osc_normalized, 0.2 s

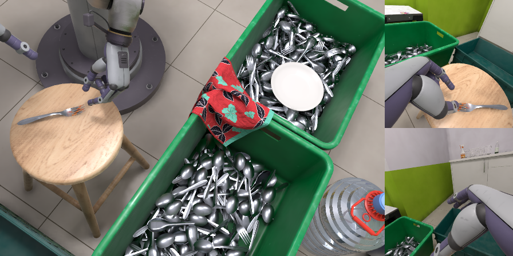R 505 -208 765, 59 45 -67, 74 -62 24, 106, tips 16 -12 136, 28 115 137, 5 116 138, -18 116 134. L 444 -79 526, 5 -67 -74, -96 -23 15, 7, tips 16 -30 137, 24 -72 138, 6 -36 99, -11 -31 88. Camera 923 -71 1363, -35 24 -91, 30 94 13

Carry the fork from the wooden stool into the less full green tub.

[0.000, 0.000, 0.000, 0.000, 0.000, 0.000, -1.00, 0.000, 0.000, 0.000, 0.000, 0.000, 0.000, 0.000, 0.000, 0.000, 0.000, 0.000, 0.000, 0.009, -0.217, -0.063, 0.000, 0.000, 0.000, 0.86, 0.000, 0.000, 0.000, 0.000, 0.000, 0.000, 0.000, 0.000, 0.000, 0.000, 0.000, 0.000]
